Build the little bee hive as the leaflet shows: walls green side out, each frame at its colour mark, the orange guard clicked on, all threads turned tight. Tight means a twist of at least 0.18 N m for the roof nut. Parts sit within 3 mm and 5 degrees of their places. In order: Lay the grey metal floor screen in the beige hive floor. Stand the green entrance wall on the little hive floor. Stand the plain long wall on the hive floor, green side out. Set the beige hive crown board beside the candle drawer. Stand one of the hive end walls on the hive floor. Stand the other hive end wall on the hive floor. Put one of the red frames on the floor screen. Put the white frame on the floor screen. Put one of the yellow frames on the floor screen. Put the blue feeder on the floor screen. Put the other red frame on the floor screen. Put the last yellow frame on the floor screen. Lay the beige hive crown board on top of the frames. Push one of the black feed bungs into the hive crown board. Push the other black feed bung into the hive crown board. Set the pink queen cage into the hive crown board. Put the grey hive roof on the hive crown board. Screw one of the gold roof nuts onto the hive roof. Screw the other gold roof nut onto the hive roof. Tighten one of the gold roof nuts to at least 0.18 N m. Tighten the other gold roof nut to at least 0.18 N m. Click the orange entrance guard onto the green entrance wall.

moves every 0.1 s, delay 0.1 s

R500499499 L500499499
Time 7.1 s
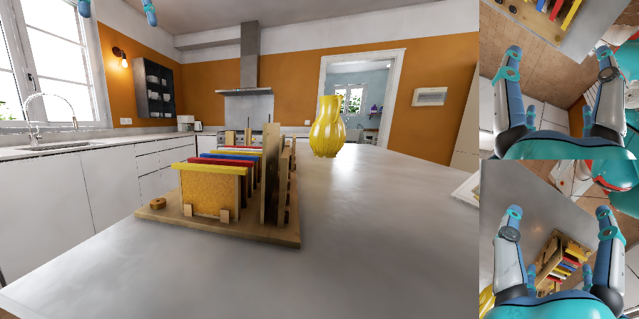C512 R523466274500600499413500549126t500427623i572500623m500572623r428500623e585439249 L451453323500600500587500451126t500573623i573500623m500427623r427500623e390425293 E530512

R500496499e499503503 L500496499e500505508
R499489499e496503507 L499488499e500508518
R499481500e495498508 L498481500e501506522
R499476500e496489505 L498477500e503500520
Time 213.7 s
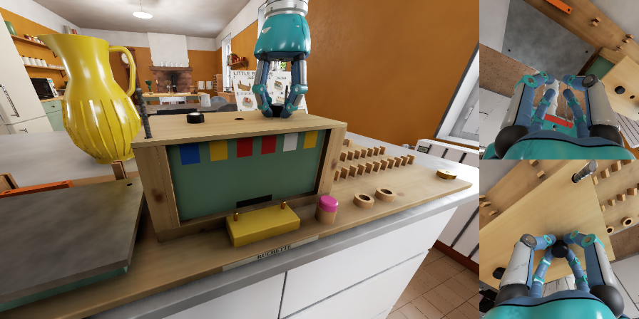C524 R516510327500600501557500418024t500483623i518500622m500520623r482500623e583436308 L436486293499600502492498600022t500518623i518500623m500482623r482500623e382439244 E483524

Ri507500501m500506500r492500500
Rt500495501i505500501m500507500r492500500
Rr493500501
Rm500505501r494500501
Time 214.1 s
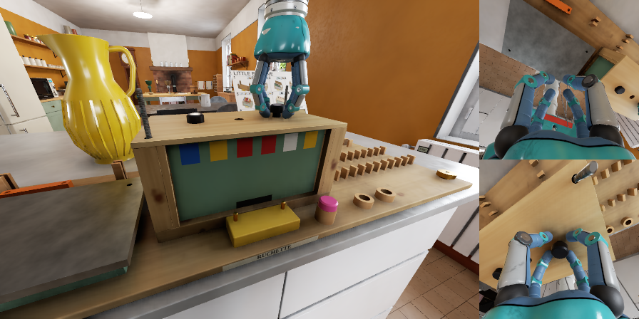C524 R516510327500600501557500418034t500477623i523500623m500524622r476500622e583436308 L436486293499600502492498600022t500518623i518500623m500482623r482500623e382439244 E483524

R501497499t500499500m500504501
R501493499499500500500t500499500i502500501
R500489498498500499500m500500501r499500500
R500487498m500498500r503500500
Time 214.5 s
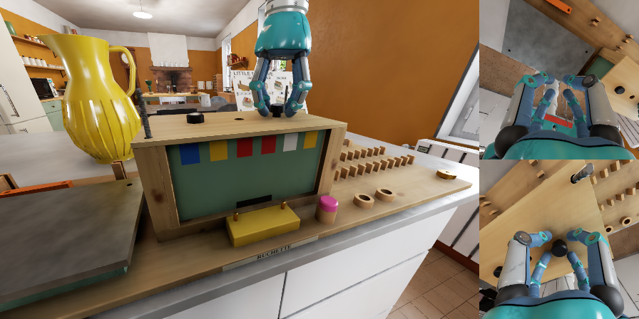C524 R516509327501600500557499418039t500476623i525500623m500528623r472500623e584436308 L436486293499600502492498600022t500518623i518500623m500482623r482500623e382439244 E483524

R500490498i500500499m500497500
R501495499i500500499r503500500
R501498499m500498500
hold
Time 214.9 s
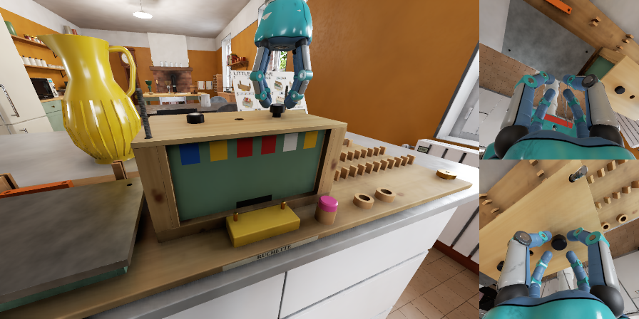C523 R516506327501600499557498418037t500476623i525500623m500526623r475500623e583435308 L436486293499600502492498600022t500518623i518500623m500482623r482500623e382439244 E483524

hold
Rt500508500i493500501m500492500r508500500
Rt500512500i489500501m500488500r512500500
Rt500512500i489500500m500487500r512500500
Rt500505500i494500499m500495499r505500499
Rt500505497i491500495m500491495r509500495
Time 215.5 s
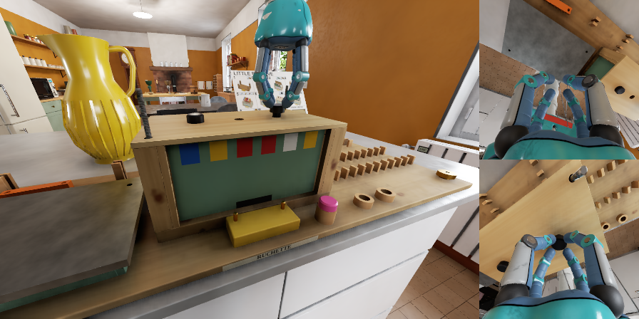C524 R516506327501600499557498418018t500485623i517500624m500516624r483500624e584435308 L436486293499600502492498600022t500518623i518500623m500482623r482500623e382439244 E483524

Ri493500496
Rt500507497i492500497m500490496r509500497
R501501500r508500497
R501505500
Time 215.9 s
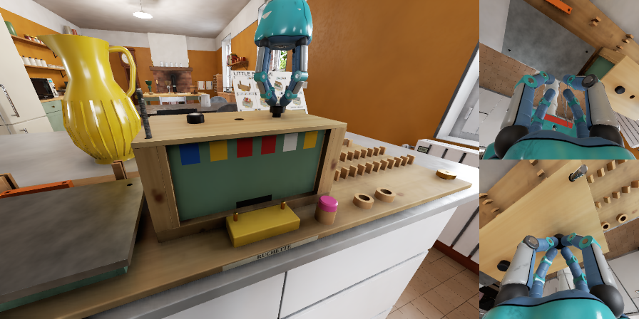C523 R516505327501600499557498418010t500489621i513500622m500513622r487500622e584435308 L436486293499600502492498600022t500518623i518500623m500482623r482500623e382439244 E483524

R501510500 L500499500
R501514500
R500518500499500499500
R500517500r501500500
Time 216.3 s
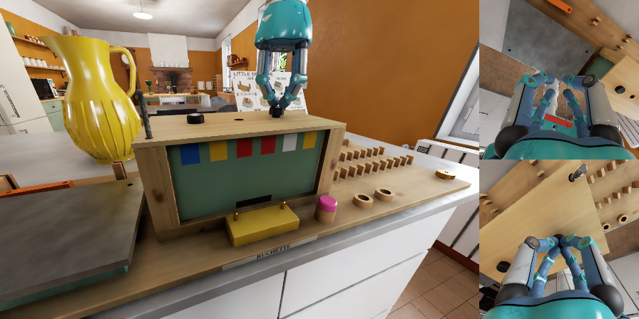C523 R516507327501600499557499418010t500489622i511500622m500513622r493500619e584435308 L436486293499600502492498600022t500518623i518500623m500482623r482500623e382440244 E483524

R500514499
hold
R500515500
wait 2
R500516499
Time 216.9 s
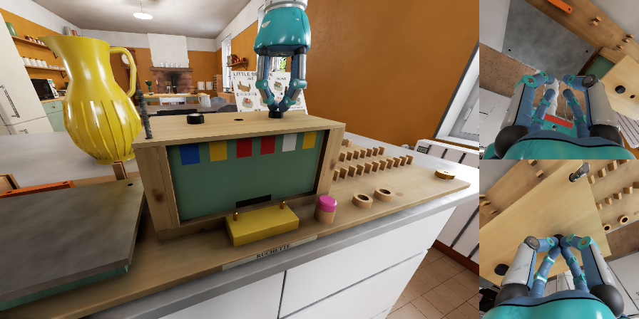C523 R516508328501600500557499418011t500489622i511500621m500513622r494500620e583436309 L436486293499600502492498600022t500518623i518500623m500482623r482500623e382440244 E483524

R500517499
R500518499
R500519500
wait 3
R500513499t500502499i496500499m500493498r499500501
R500506499t500496500i503500500m500501500r492500502
R501495499t500489501i511500502m500509501r484500503
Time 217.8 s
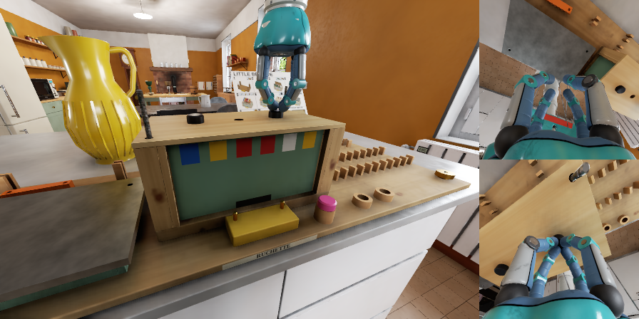C523 R516508327502600499557499418011t500489622i511500621m500513622r493500620e583436309 L436486293499600502492498600022t500518623i518500623m500482623r482500623e382440244 E483524

R502484497500502500500t500487502i513500502m500512501r483500503
R504483491502509500500t500489501r486500502
R508491484503517500500r493500501e508486491
R513497477505526500500t500498500i503500500
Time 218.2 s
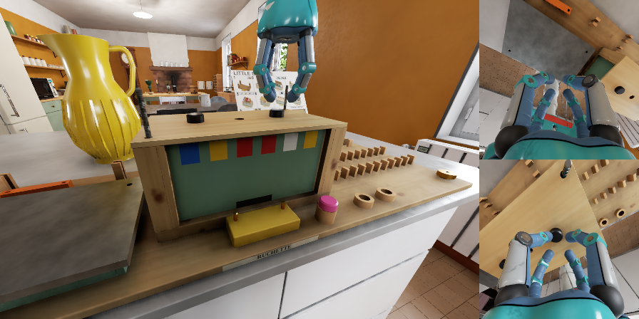C523 R518503325502600500549499413034t500476623i523500623m500523623r477500623e585433307 L436486293499600502492498600022t500518623i518500623m500482623r482500623e382439244 E483524

R516498472507534500500
R518499468508538501500
R519499467508539503500
R519499467508539504500
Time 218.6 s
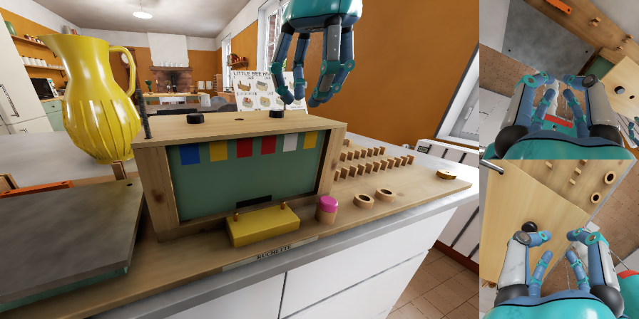C523 R525503313503599510501510400037t500475623i525500623m500525623r476500623e590426301 L436486293499600502492498600022t500518623i518500623m500482623r482500623e382439244 E483524

R518501468508538504500e508484484
R515506473507533504500
R512513478505527504500
R508525487503517503500
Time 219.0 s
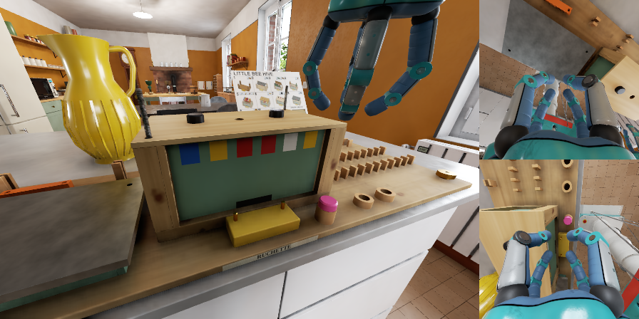C523 R532505301505598519451519415037t500475623i525500623m500525623r476500623e595420295 L436486293499600502492498600022t500518623i518500623m500482623r482500623e382439244 E483524

R504535494501508501500
R501540498500503500500
R500541500e478519521
R500538500
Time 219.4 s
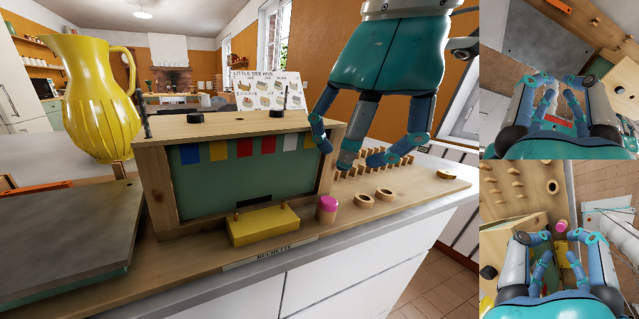C524 R534520298506598520441520422037t500475623i525500623m500525623r476500623e590425300 L436486293499600502492498600022t500518623i518500623m500482623r482500623e382439244 E483524

R500530500
R500519499
R500509499
hold
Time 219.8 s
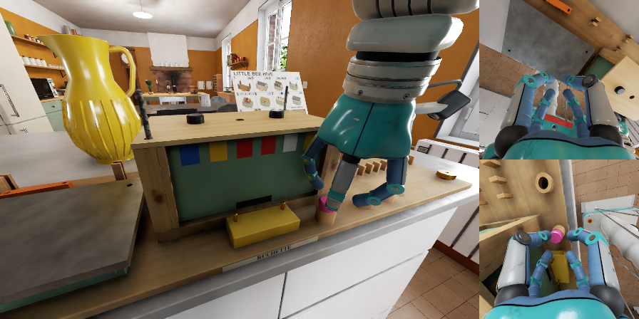C524 R534532298506598520441520422037t500475623i525500623m500525623r476500623e583433307 L436486293499600502492498600022t500518623i518500623m500482623r482500623e382439244 E483524

hold
hold
R500499500
hold
hold
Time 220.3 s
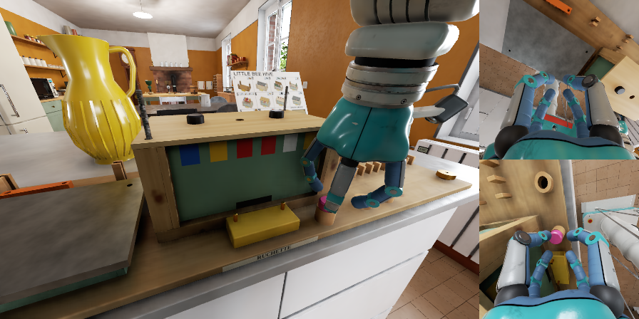C524 R533533299506598520441520422037t500475623i525500623m500525623r476500623e583434307 L436486293499600502492498600022t500518623i518500623m500482623r482500623e382440244 E483524

hold
R501502500t500501500m500499500
R501505502
R500510505500501499500
R500514507
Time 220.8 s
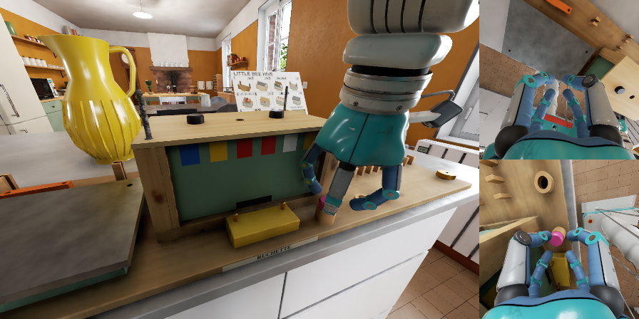C523 R534535299506598520441520422035t500476623i525500623m500524623r476500623e583435308 L436486293499600502492498600022t500518623i518500623m500482623r482500623e382440244 E483524

R501513506e494508504
R501508503e498504503
R500502501500500500500
hold
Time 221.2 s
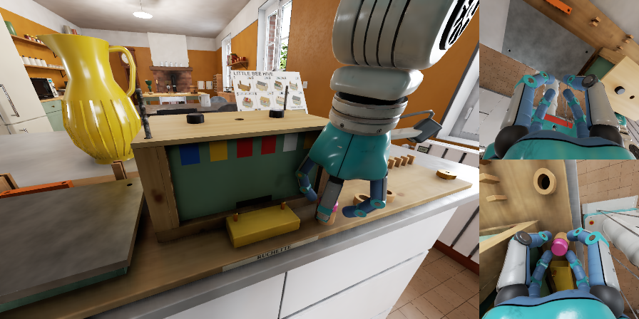C524 R534540302507598520440520422035t500476623i525500623m500524623r476500623e581438310 L436486293499600502492498600022t500518623i518500623m500482623r482500623e382440244 E483524

hold
Rt500504500i496500500m500496500r504500500
Rt500505500i495500500r505500500
Rm500496500r505500500
Rt500505500i495500500m500495500r505500500
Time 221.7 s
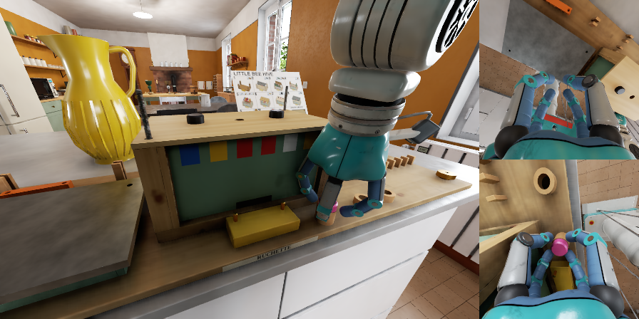C523 R534540302507598520440520422029t500480623i522500623m500522623r479500623e581439310 L436486293499600502492498600022t500518623i518500623m500482623r482500623e382440244 E483524

Rt500505500i495500500m500501500r505500500
Rt500505500i495500500m500501500r505500500
Rt500501500i499500500m500498500r501500500
Rt500508495i487500493m500483493r514500493
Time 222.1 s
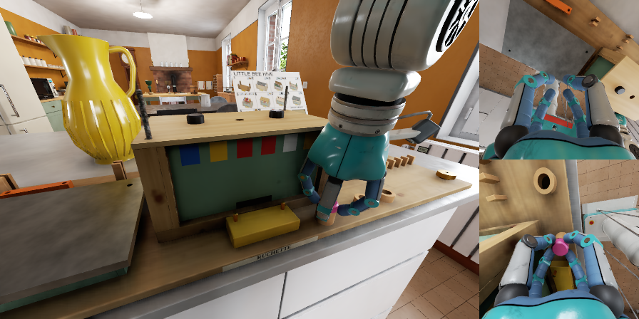C523 R534540302507598520440520422025t500484624i518500624m500522624r482500624e581438310 L436486293499600502492498600022t500518623i518500623m500482623r482500623e382440244 E483524

Rt500517490i475500484m500471484r526500484
Rt500522485i467500476m500464475r533500475
Rr532500477
R501498499t500519487i469500478
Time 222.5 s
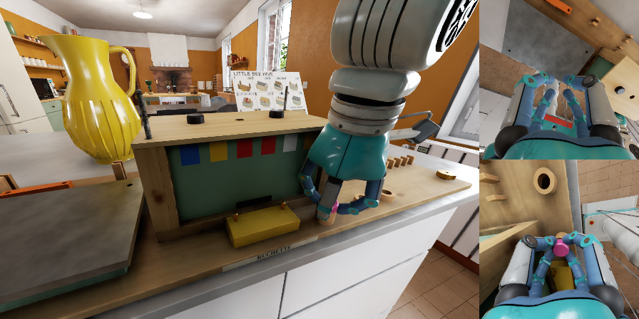C523 R534540302507598520440520422020t500487621i516500622m500520623r484500622e581438310 L436486293499600502492498600022t500518623i518500623m500482623r482500623e382440244 E483524

R501495499t500519488
R501490498i470501478
R501486497i470501478r531501478
R501485497
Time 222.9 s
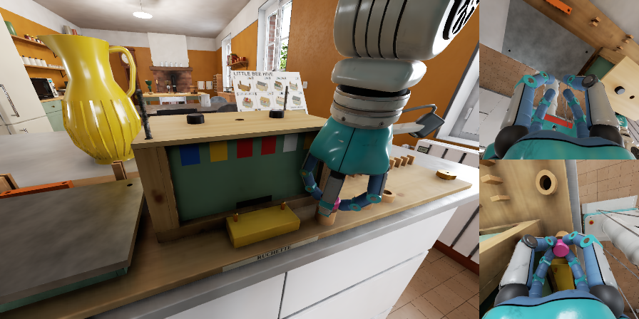C524 R534537301507598520440520422020t500487621i516500622m500520623r484500622e582437309 L436486293499600502492498600022t500518623i518500623m500482623r482500623e382440244 E483524

R501483496
R500479493i470501478m500465475r531501478
R499474491i469501478r531501478e504481488
R499466493i469501479r531501478e509477483
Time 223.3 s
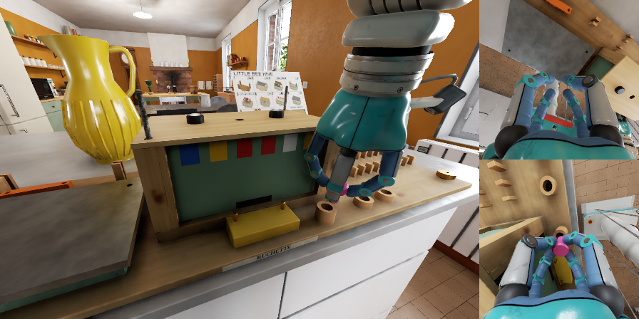C523 R534530300507598520440520422020t500487621i516500622m500520623r484500622e584432306 L436486293499600502492498600022t500518623i518500623m500482623r482500623e382439244 E483524

R500459496i470502479r531502478e515476480
R500451498t500518489i469502479r531502478e520476477
R498448500i469502478r531502478e519479476
R491457505i469502478r531502478e508485484
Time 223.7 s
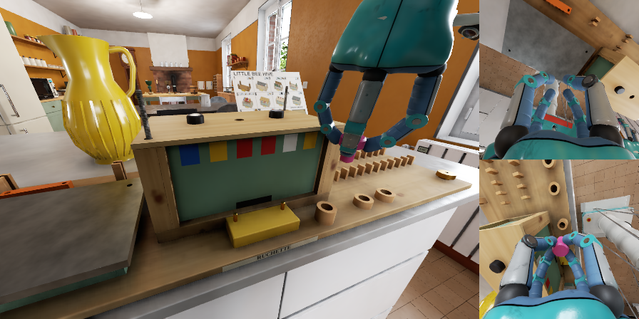C523 R533511299507598520440520422020t500487621i516500622m500520623r484500622e590422298 L436486293499600502492498600022t500518623i518500623m500482623r482500623e382439244 E483524

R482471511i469502478r531502478e493491495
R470483520i469502479r531502478e476495505
R460491527i469502478r531502477e464499512
R455495531i469503478r531503477e458503514
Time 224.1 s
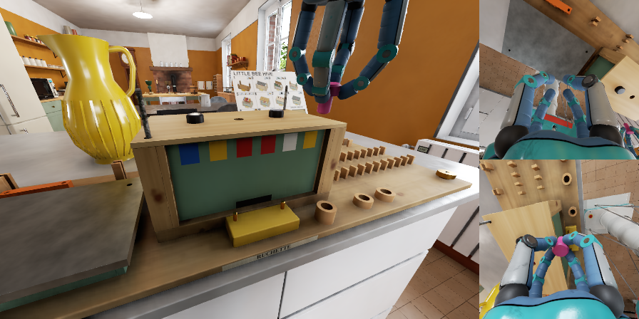C523 R523500305507598520440520422020t500487621i516500622m500520623r484500622e588417295 L436486293499600502492498600022t500518623i518500623m500482623r482500623e382439244 E483524

R454497531i469503478m500465474r531503478
R459505528i469503478r531503478
R466513523501499501500i469503478r531503478
R478510515i469503478m500466476r531503478
